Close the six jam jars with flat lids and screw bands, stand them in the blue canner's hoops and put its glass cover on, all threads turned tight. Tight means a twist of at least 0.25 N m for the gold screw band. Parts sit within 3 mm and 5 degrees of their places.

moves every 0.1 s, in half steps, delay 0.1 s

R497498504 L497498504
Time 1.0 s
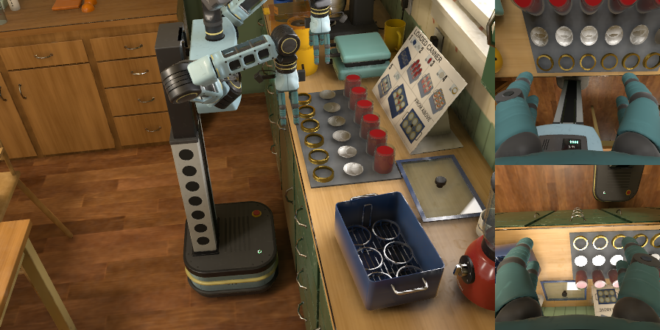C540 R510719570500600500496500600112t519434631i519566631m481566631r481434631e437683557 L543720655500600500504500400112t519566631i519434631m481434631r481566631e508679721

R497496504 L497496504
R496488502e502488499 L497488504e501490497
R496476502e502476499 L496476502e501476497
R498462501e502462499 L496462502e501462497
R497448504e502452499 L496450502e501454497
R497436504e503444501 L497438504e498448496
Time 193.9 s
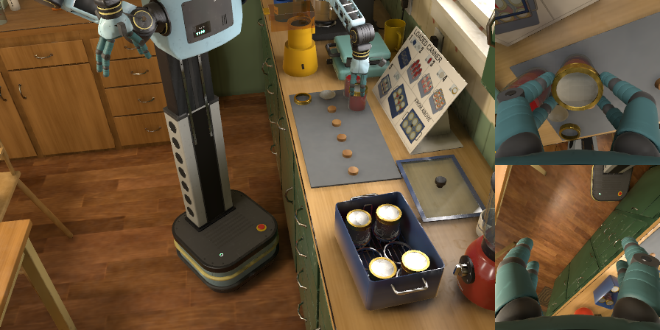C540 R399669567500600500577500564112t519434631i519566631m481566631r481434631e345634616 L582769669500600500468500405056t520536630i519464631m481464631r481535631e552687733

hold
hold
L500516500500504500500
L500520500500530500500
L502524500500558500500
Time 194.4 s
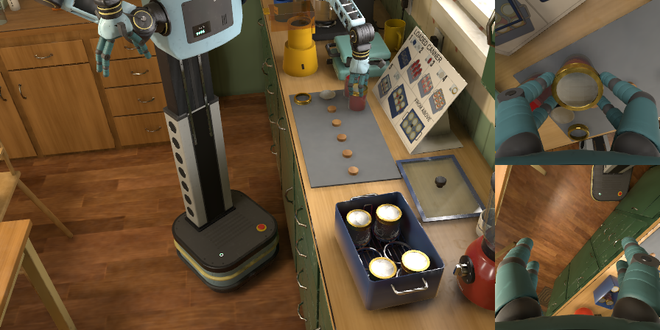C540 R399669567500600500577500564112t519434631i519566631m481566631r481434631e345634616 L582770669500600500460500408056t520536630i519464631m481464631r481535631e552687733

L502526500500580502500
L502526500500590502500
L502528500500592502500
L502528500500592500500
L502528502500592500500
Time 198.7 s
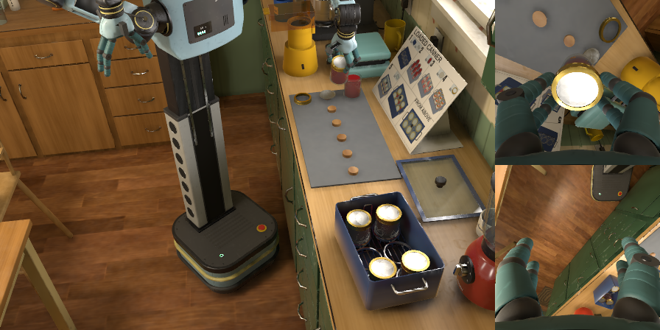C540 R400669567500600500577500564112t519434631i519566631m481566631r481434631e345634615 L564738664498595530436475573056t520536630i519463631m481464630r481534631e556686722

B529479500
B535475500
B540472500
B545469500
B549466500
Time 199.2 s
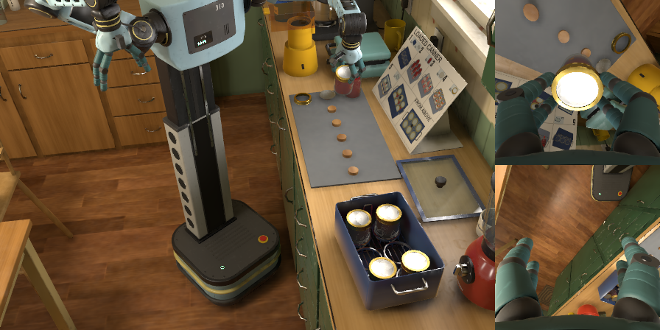C540 R402669546500600500577500564112t519434631i519566631m481566631r481434631e347634595 L566738644498595530436475573056t520536630i519463631m481464630r481534631e557686703

B553463500
B556460500
L496496498502500500500 B559459500
L496496498 B560458501
B561458501
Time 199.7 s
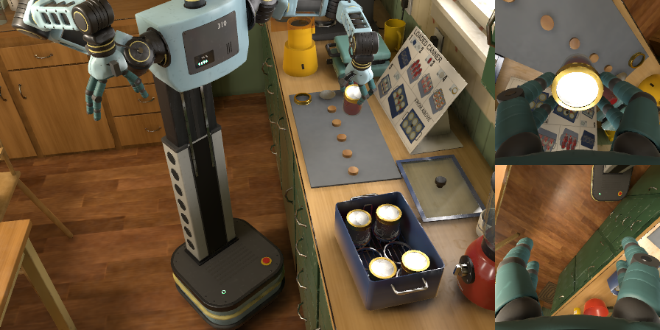C540 R405669512500600500577500564112t519434631i519566631m481566631r481434631e349634561 L569738610498595531436475573056t520536630i519463631m481464630r481534631e560686669

B561457500
B560458500
B558459500
B556461500
B553463500
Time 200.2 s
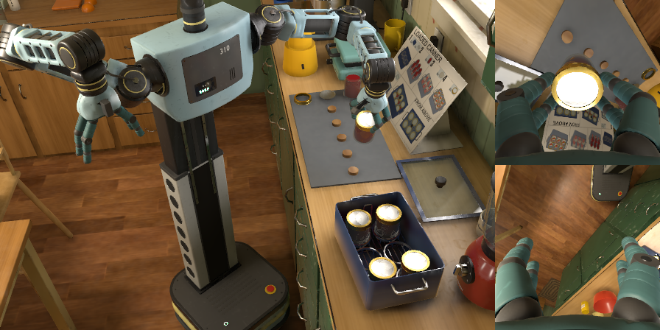C540 R408669474500600500577500564112t519434631i519566631m481566631r481434631e353634523 L572738572497595531436474573056t520536630i519463631m481464630r481534631e563686631

B550465500
B545468500
B540472500
B535476501
B529480500
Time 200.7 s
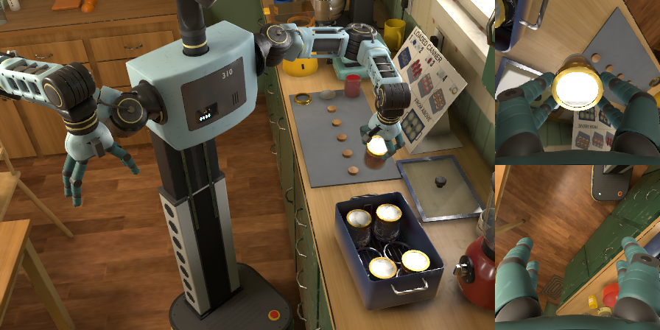C540 R411670440500600500577500564112t519434631i519566631m481566631r481434631e355634489 L574738538498595531436474573056t520536630i519463631m481464630r481534631e566686596

B523484500
B516489500
B509493500
hold
hold
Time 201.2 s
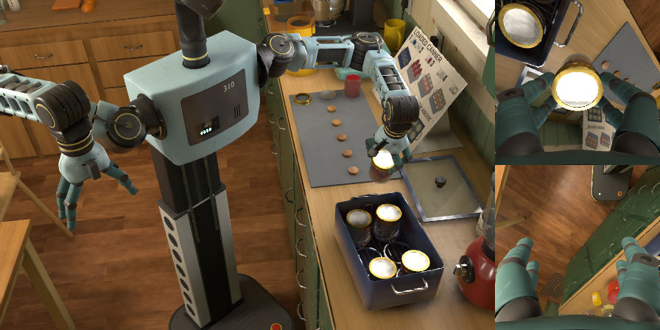C540 R412670429500600501577500564112t519434631i519566631m481566631r481434631e356634480 L575738528497595531436474573056t520536630i519463631m481464630r481534631e566686587

hold
hold
hold
hold
hold
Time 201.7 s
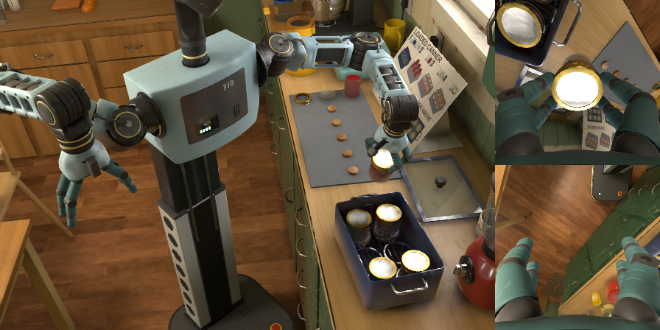C540 R412669430500600500577500564112t519434631i519566631m481566631r481434631e356634479 L575738528497595531436474573056t520536630i519463631m481464630r481534631e566686587

hold
hold
hold
hold
hold
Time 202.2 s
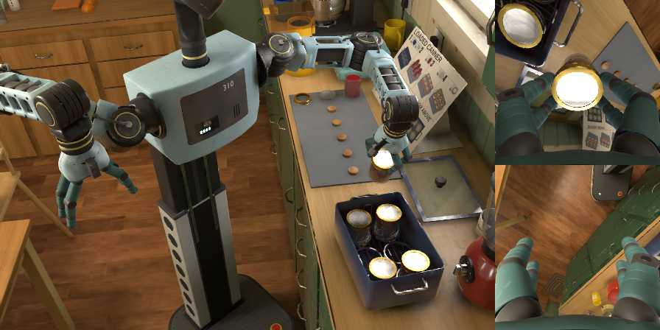C540 R411669430500600500577500564112t519434631i519566631m481566631r481434631e356634479 L575738528497595531436475573056t520536630i519463631m481464630r481534631e566686587

hold
hold
hold
hold
L493480489498504500500
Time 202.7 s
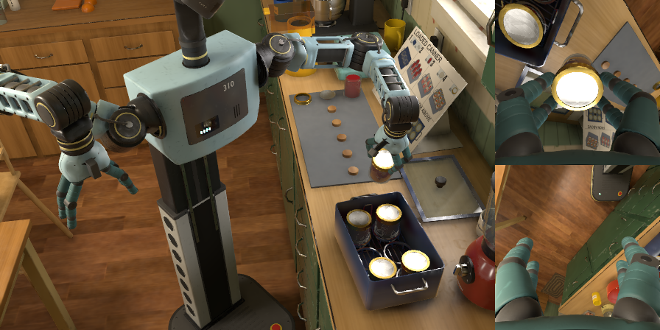C540 R412669430500600500577500564112t519434631i519566631m481566631r481434631e356634479 L575738528497595531436475573056t520536630i519463631m481464630r481534631e566686587

L489464469494510499500
L477462436488520499500e511496459
L468474407482528500500e513500439
L461490386478536502500
L458502376474542502500
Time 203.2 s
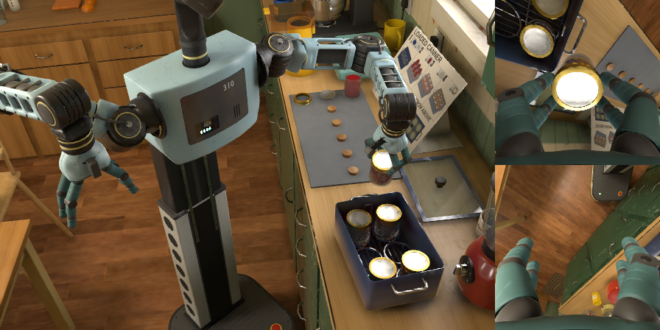C540 R412669430500600500577500564112t519434631i519566631m481566631r481434631e356634479 L573733519500597526443479580056t520536630i519463631m481464630r481534631e568686581

L459510372472544504500
L458514374471544506500
L462514382473540506500
L465512393477532506500
L473510415484524505500
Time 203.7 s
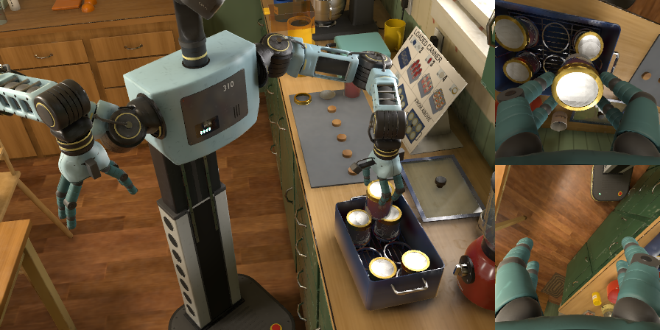C540 R411669430500600500577500564112t519434631i519566631m481566631r481434631e356634480 L564736490502600505474495596056t520536630i519463631m481464630r481534631e568691561

L479506438490514503500
L487502467494508501500
hold
hold
L500496502
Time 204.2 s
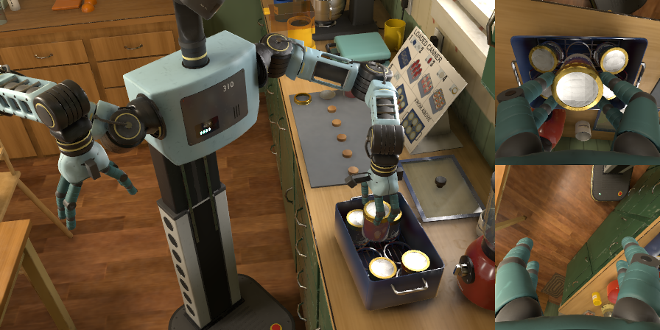C540 R411670430500600500577500564112t519434631i519566631m481566631r481434631e356634480 L561738479500600500482500598056t520536630i519463631m481464630r481534631e567692555

L500496502498500500500
Li499535490r499467490
hold
L498498502
L492514503
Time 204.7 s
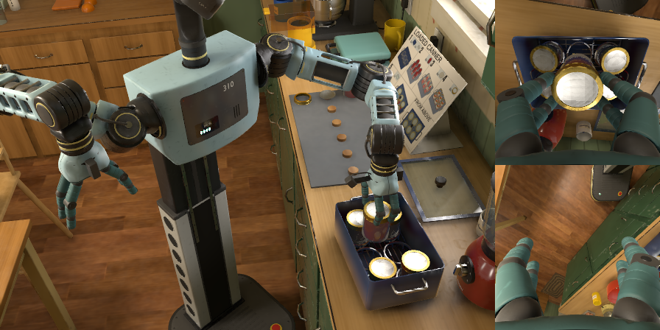C540 R411669430500600500577500564112t519434631i519566631m481566631r481434631e356634480 L561738479500600499482501598056t520536630i519463631m481464630r481534631e567692555

L483536507
L483566507
L490586505
L496596504
L498594502
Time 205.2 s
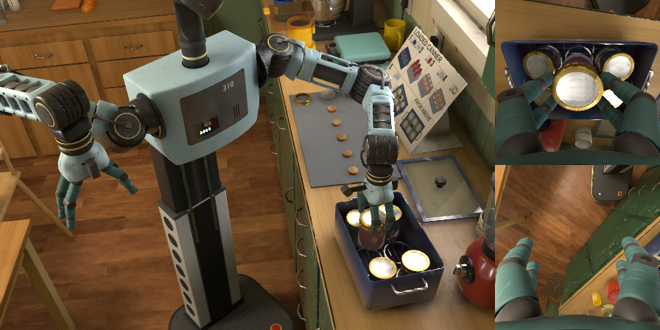C540 R411669430500600500577500564112t519434631i519566631m481566631r481434631e356634480 L559748479500600499482501598056t520536630i519463631m481464630r481534631e566696556

L498578502
L498558504
L498540504
L500532504
L500528502
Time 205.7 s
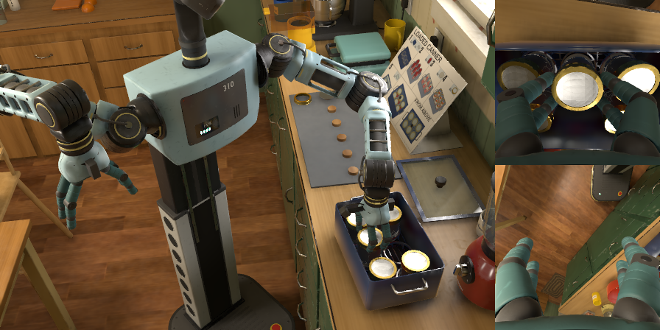C540 R411669430500600500577500564112t519434631i519566631m481566631r481434631e356634480 L558765479500600499482501598056t520536630i519463631m481464630r481534631e563702556

L500526502
L500516502
hold
L498502504
hold
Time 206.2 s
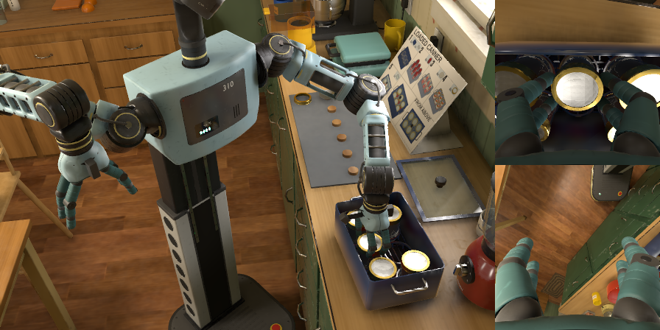C540 R411669430500600500577500564112t519434631i519566631m481566631r481434631e356634480 L558769479500600499482501598056t520536630i519463631m481464630r481534631e563703556

hold
L500496502
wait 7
L498500502t499482497i499529493m499528493r499473493
L498502502t500493500i500511499m500511499r500489499
L498504504t500501500i500499500m500499500r500501500
Lt500502500i500497500m500497500r500502500
hold
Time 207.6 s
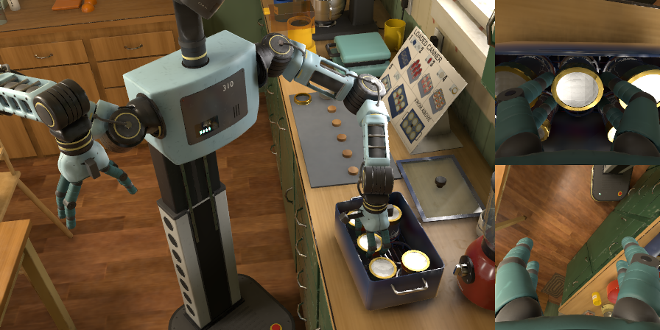C540 R411669430500600500577500564112t519434631i519566631m481566631r481434631e356634480 L558769479500600499482501598058t520537630i519462631m481463631r481536631e563703556

L500504502t500501500
hold
L500500502i500501500m500501500
L500496502
L500478504
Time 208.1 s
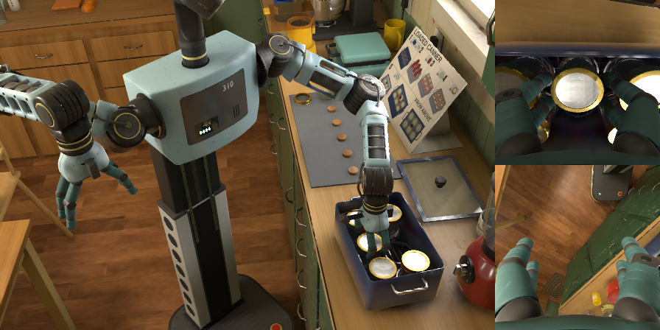C540 R411669430500600500577500564112t519434631i519566631m481566631r481434631e356634479 L558769479500600499482501598062t520538630i519460631m481461630r481537631e562703556

L500456504
L503432514500484500500
L508418527500466500500i500501500r500501500
L514424545502446502500t499500500
L519440558502436502500
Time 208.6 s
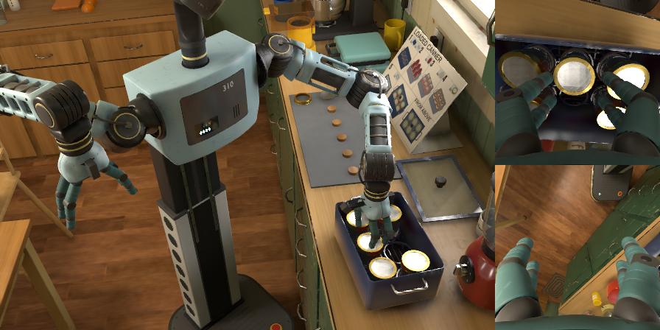C540 R411670430500600500577500564112t519434631i519566631m481566631r481434631e356634479 L559758482500600498471502596062t520538630i519461631m481462630r481537631e564700558

L519458558502442502500t499500501m500500501
L518472548502456500500
L511484531502474500500
hold
hold
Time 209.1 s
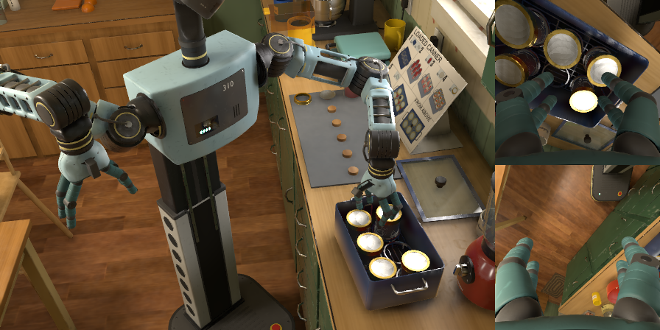C540 R411669430500600500577500564112t519434631i519566631m481566631r481434631e356634479 L563751491500600499441501581061t519539631i519461631m481462631r481538631e567696568

hold
hold
hold
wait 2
L502498504
hold
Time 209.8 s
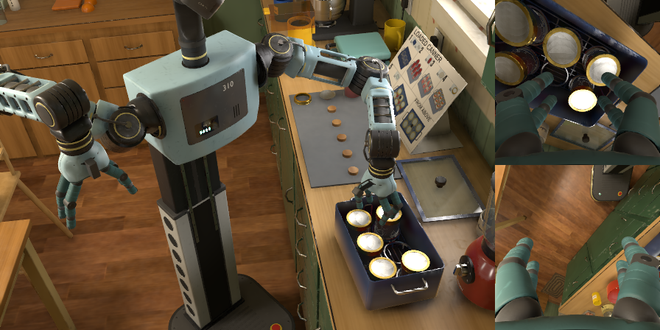C540 R411669430500600500577500564112t519434631i519566631m481566631r481434631e356634479 L563751491500600500441500580061t519539631i519461631m481462631r481538631e567696568

hold
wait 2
B498502500
B493505500
B487509500
B481513500
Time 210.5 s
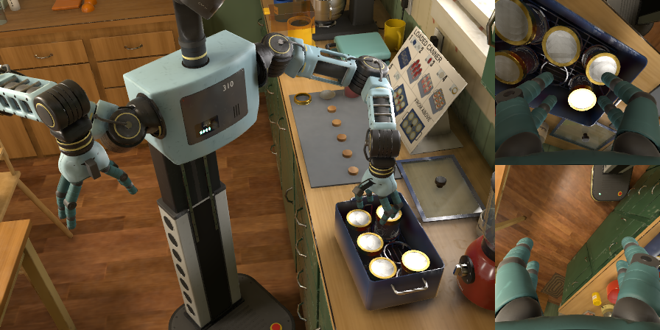C540 R411670430500600501577500564112t519434631i519566631m481566631r481434631e356634481 L563751492500600500441500580061t519538631i519461631m481462631r481538631e567695570

B476517500
B471520500
B466524500
B462527500
B457530500
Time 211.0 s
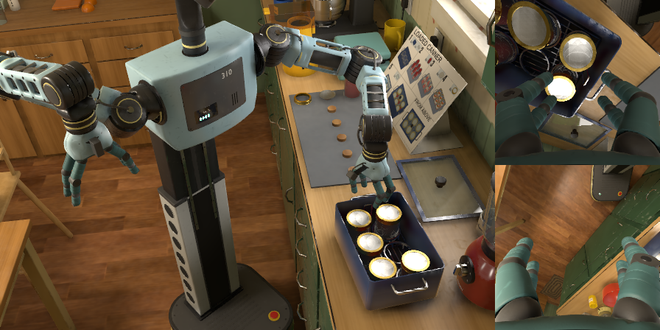C540 R410669447500600500577500564112t519434631i519566631m481566631r481434631e354634497 L561751509500600500441500580061t519538631i519461631m481462631r481538631e565695586

B453533500
B449536500
B447538500
B444539500
B441541500
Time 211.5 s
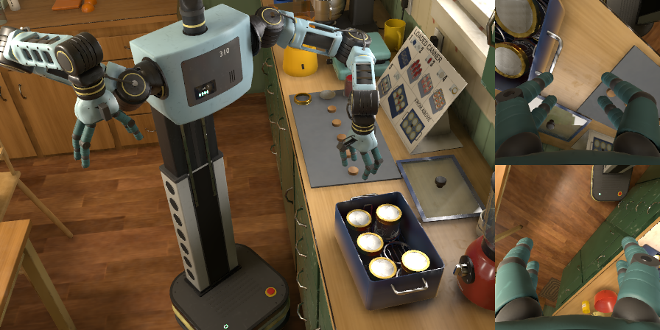C540 R407669481500600500577500564112t519434631i519566631m481566631r481434631e352634535 L559750543500600500441500580061t519538631i519461631m481462631r481538631e562695623

B439542500
B439543500
B438544500
B438544500
B438544500
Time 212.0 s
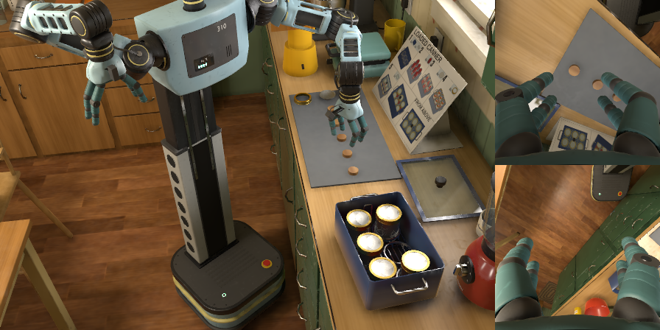C540 R404669520500600500577500564112t519434631i519566631m481566631r481434631e349634574 L556751582500600500441500580061t519538631i519461631m481462631r481538631e559696662

B439543500
B440542500
B442540500
B445539500
B448537500
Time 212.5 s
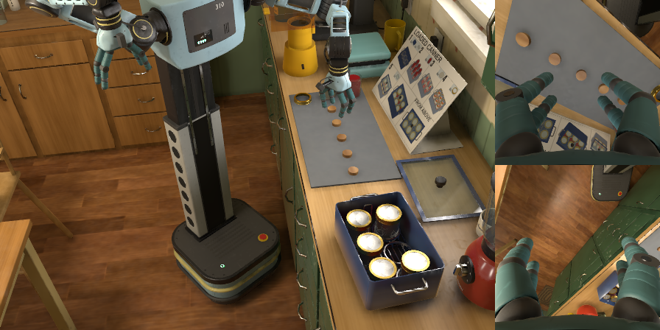C540 R401669559500600500577500564112t519434631i519566631m481566631r481434631e346634611 L553751620500600500441500580061t519538631i519461631m481462631r481538631e556696700

B451535500
B454532501
B459529501
B463525500
B468522499
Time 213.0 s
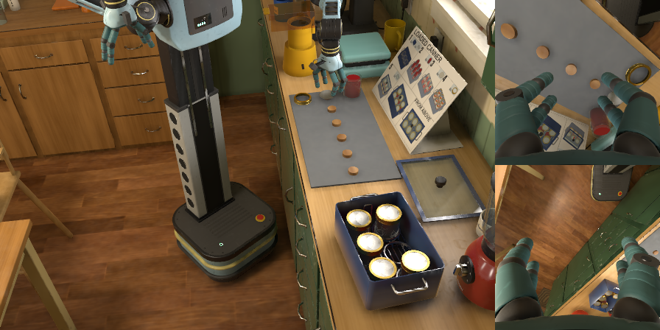C540 R399669586500600500577500564112t519434631i519566631m481566631r481434631e344634634 L551751647500600500440500580061t519538631i519461631m481462631r481538631e554696723

B473519500
B479516500
B484512500
B489507500
B495503500
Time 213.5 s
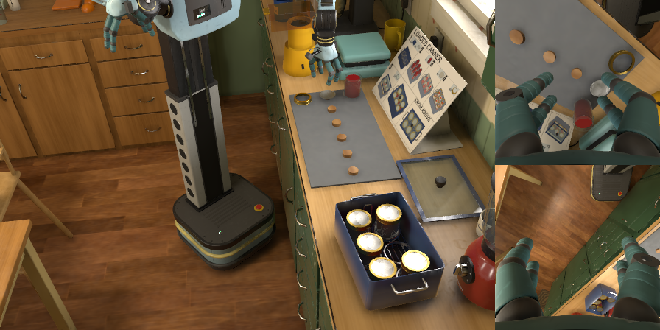C540 R398669602500600500577500564112t519434631i519566631m481566631r481434631e343634651 L549750663500600499441500580061t519538631i519461631m481462631r481538631e553696739

hold
hold
hold
hold
hold
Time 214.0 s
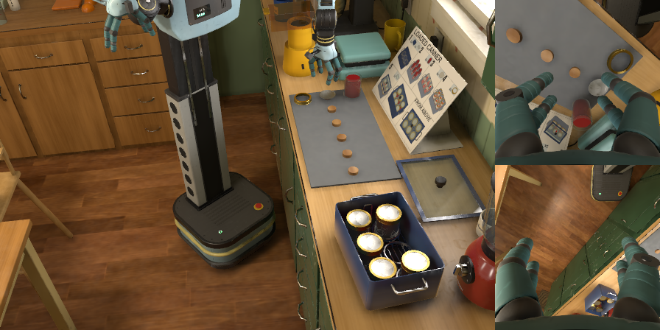C540 R398670602500600500577500564112t519434631i519566631m481566631r481434631e342634652 L549751664500600500441500580061t519538631i519461631m481462631r481538631e553696741

hold
hold
hold
hold
hold
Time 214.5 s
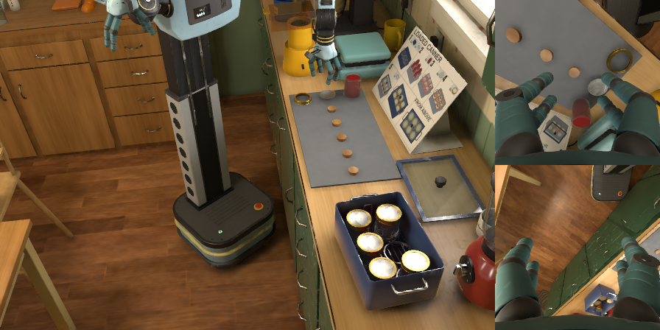C540 R398669603500600500577500564112t519434631i519566631m481566631r481434631e342634652 L549751664500600500441500580061t519538631i519461631m481462631r481538631e553696741

hold
hold
hold
L501506506
L503520510500500498500e505484508
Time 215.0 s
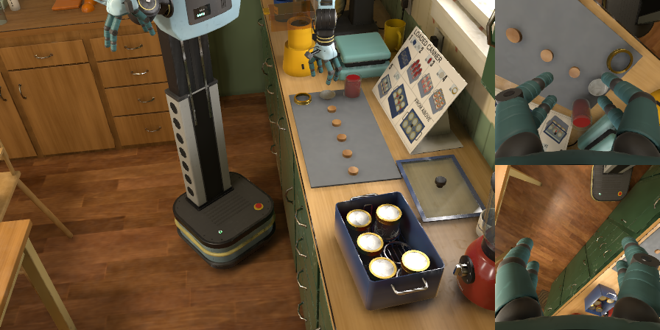C540 R397669603500600500577500564112t519434631i519566631m481566631r481434631e342634652 L549751664500600500441500580061t519538631i519461631m481462631r481538631e553695741

L508538523500500496500e509472515
L515556537501500494500e512456523
L521570556500496496500e509456531
L528578575500492498500e507454541
L531578589500488502500e504454547
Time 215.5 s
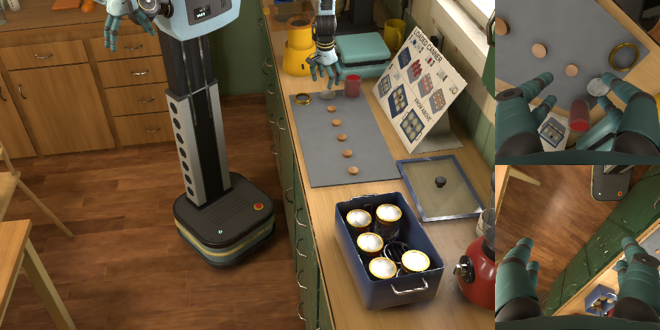C540 R397669603500600500577500564112t519434631i519566631m481566631r481434631e342634652 L551759669503600500440501580061t519538631i519461631m481462631r481538631e554690744

L526572595500486504500e502456546
L521562588500484504500e498468544
L514546571500486504500e497478534
L506530549e498482520
L502514526500496502500e499490510
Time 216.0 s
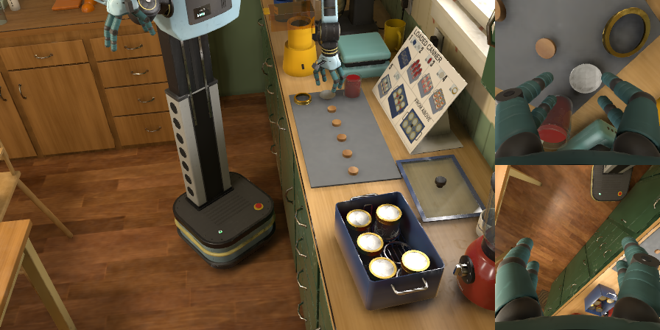C540 R398669603500600500577500564112t519434631i519566631m481566631r481434631e342634652 L557774687501600500433500574061t519538631i519461631m481462631r481538631e555682754

hold
hold
hold
hold
L496516504t500506500i500495500m500494500r500506500
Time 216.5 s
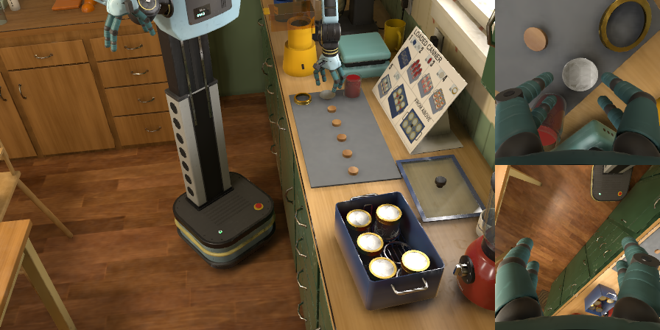C540 R398669603500600500577500564112t519434631i519566631m481566631r481434631e342634652 L557776690500600500431500573061t519538631i519461631m481462631r481538631e555681755

L492534503
L492546503500498500500
L494546503
L496540504
L498534504
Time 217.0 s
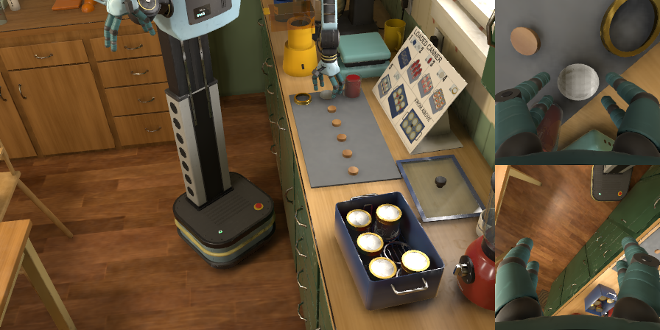C540 R398669603500600500577500564112t519434631i519566631m481566631r481434631e342634652 L556784690500600500431499572072t519544631i519456631m481456631r481543631e555683752

L498520502
hold
hold
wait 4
L500500500
hold
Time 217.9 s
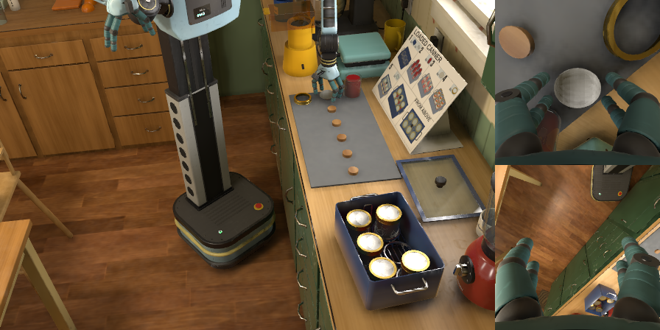C540 R398669603500600500577500564112t519434631i519566631m481566631r481434631e342634652 L556787690500600500431500572072t519544631i519456631m481456631r481544631e555685751

hold
L498498500
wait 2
Lt500488500i500513500m500511500r500488500
L500498504
Lt500488500i500512500m500511500r500488500
Lt500495500i500505500m500505500r500495500
L498500502t500499500i500502500m500502500r500498500
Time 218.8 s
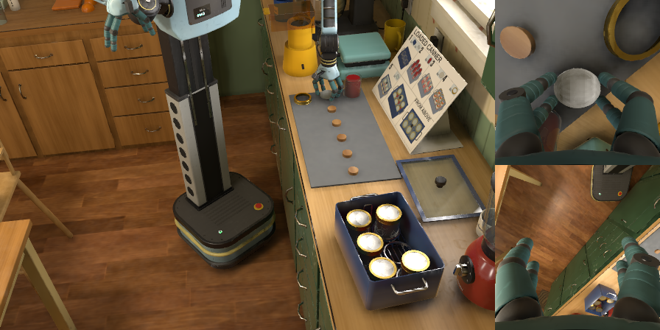C540 R398669603500600500577500564112t519434631i519566631m481566631r481434631e342634652 L556787690500600500431500572052t519534631i519466631m481465631r481535631e555685751

Lt500497499i500506499m500506499r500495499
L498486502
L498460500
L500426500
L498396502
L508386503500482500500
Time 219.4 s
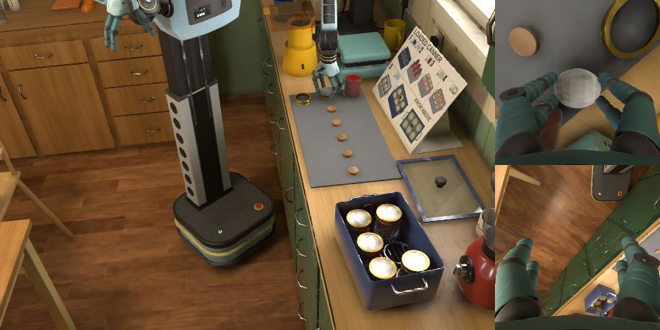C540 R398669603500600500577500564112t519434631i519566631m481566631r481434631e342634652 L556779690500600500431500572050t519533631i519467631m481466631r481534631e554681755

L524394504500448500500
L544422506500416500500
L558456505500394500500
L566484506500386500500e502492496
L566500506500384500500
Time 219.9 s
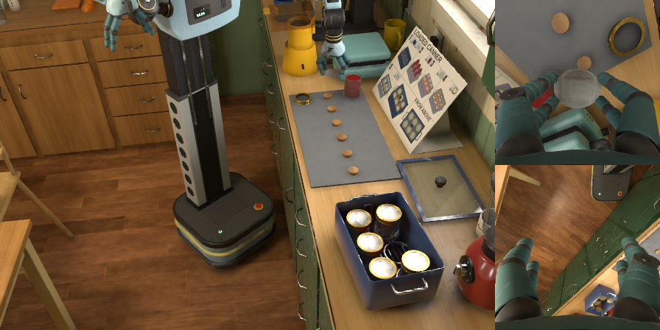C540 R397669603500600500577500564112t519434631i519566631m481566631r481434631e342634652 L562762691500600499408500540050t519533631i519467631m481466631r481534631e553678761

L566506508500388500500
L564508507500396500500
L560508507500412500500
L552506504500432498500
L538504503500456498500
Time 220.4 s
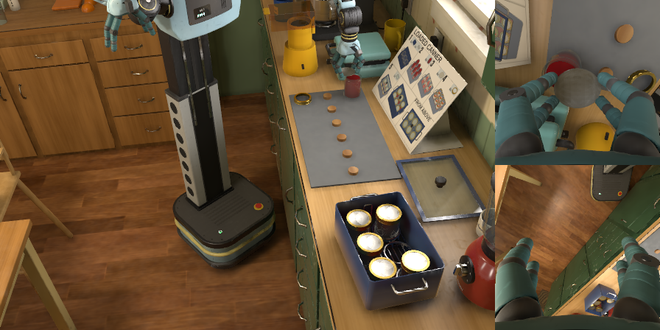C540 R398669603500600500577500564112t519434631i519566631m481566631r481434631e342634652 L576763692499600500407499463050t519533631i519467631m481466631r481534631e554678759

L520502502500476498500
L508500503
hold
hold
hold
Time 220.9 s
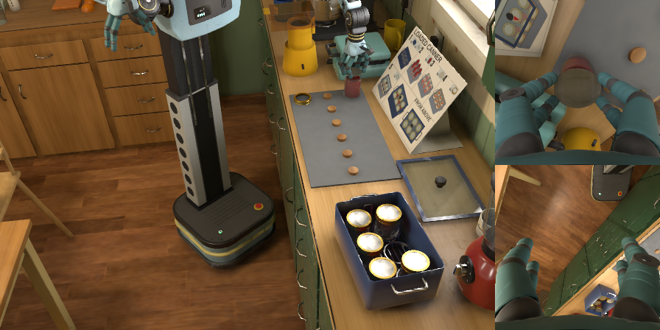C540 R398669603500600500577500564112t519434631i519566631m481566631r481434631e342634652 L581764692500600500417500444050t519533631i519467631m481466631r481534631e554678757

L498512502
L498522502
L496526502
L498520502
L498512504
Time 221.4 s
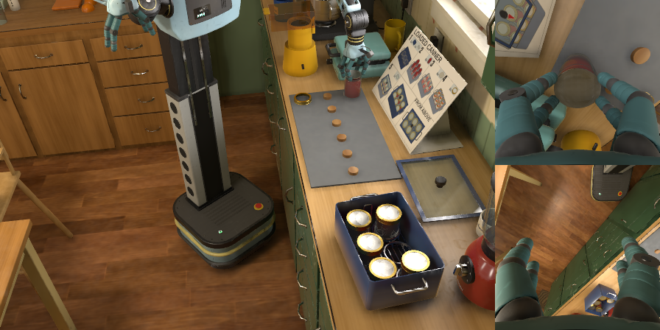C540 R398669603500600500577500564112t519434631i519566631m481566631r481434631e342634652 L581768692500600500417500445050t519533631i519467631m481466631r481534631e554679756

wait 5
Lt499498500i500504500m500503500r500496500
Lt500499500i500501500m500501500r500499500
Lt500501500i500499500m500499500r500501500
Lt500503500i500497500m500497500r500503500
Lt500505500i500495500m500495500r500505500
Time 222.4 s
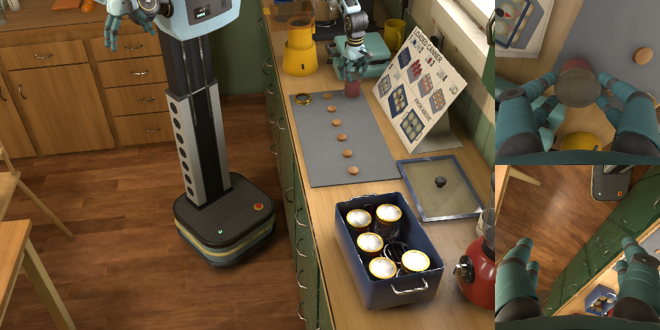C540 R398669603500600500577500564112t519434631i519566631m481566631r481434631e342634652 L581769692500600500417500445052t519534631i519466631m481465631r481535631e554680756

Lt500513500i500487500m500488500r500512500
L498498500t500511500i500489500m500490500r500510500
Lt500507500i500492500m500493500r500507500
Li500497500
hold
hold
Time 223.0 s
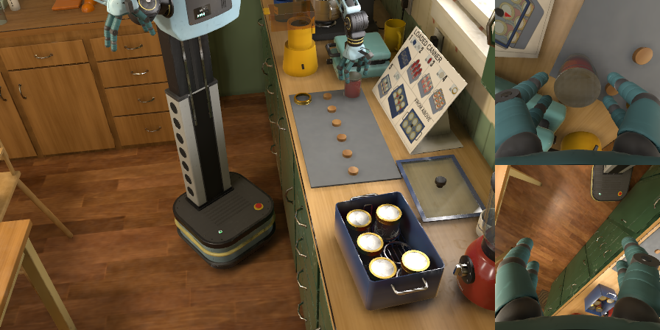C540 R398669603500600500577500564112t519434631i519566631m481566631r481434631e342634652 L581769692500600500417500445076t519546631i519454631m481454631r481546631e554680756

hold
L498494502
L492472501500492500500
L480450500500480500500
L444450497500448500500
L408468496500416500500
L388492495500392502500e494496520
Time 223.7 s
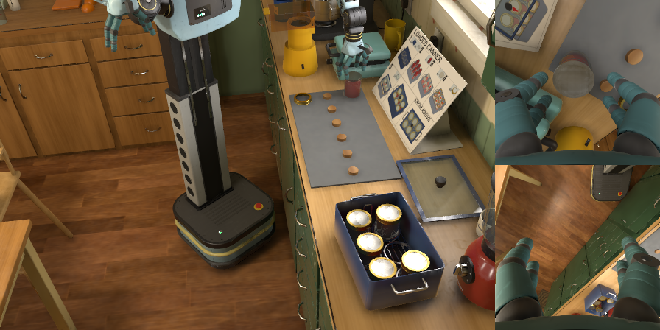C540 R398669603500600500577500564112t519434631i519566631m481566631r481434631e342634652 L576762692501600500428500431076t519546631i519454631m481454631r481546631e553678760

L386510494500382502500e499496506
L392520495500378502500
L396524493500376502500
L396528493500376502500
L394532495500378502500
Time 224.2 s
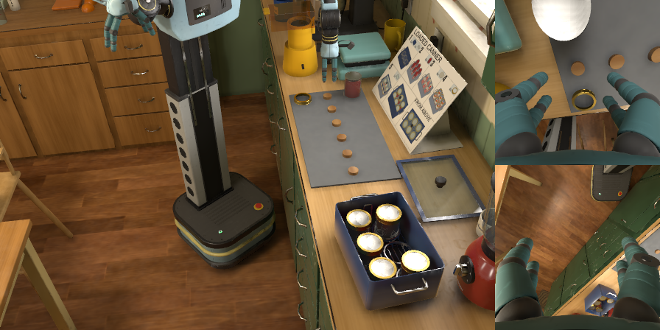C540 R398669603500600500577500564112t519434631i519566631m481566631r481434631e343634652 L553764690501600500506500400076t519546631i519454631m481454631r481546631e554679760

L394542495500382502500
L400548496498392502500
L422554497498414502500
L448550498500440502500
L474534500500468502500
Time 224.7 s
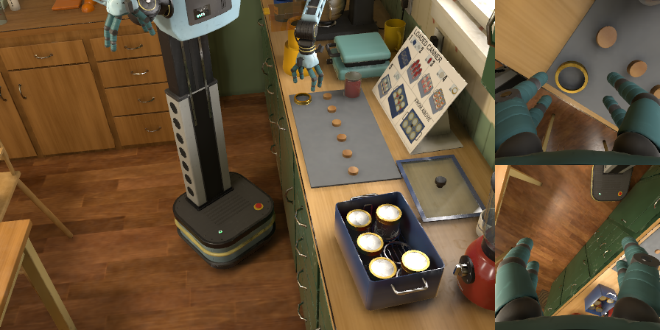C540 R397669603500600500577500564112t519434631i519566631m481566631r481434631e342634652 L533774689500600500574499433076t519546631i519454631m481454631r481546631e554685753

hold
hold
hold
hold
hold
